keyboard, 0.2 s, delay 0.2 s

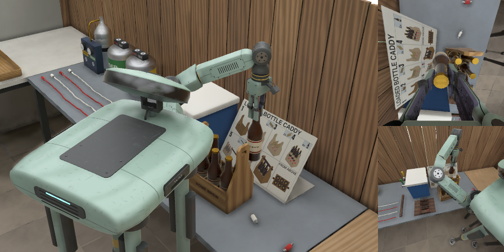R 263 882 1521, 1 100 0, -73 1 -69, 28. Base. Camera 1261, 0 53 85, 100 0 0

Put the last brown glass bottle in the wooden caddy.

> a32 f12 w1 x28
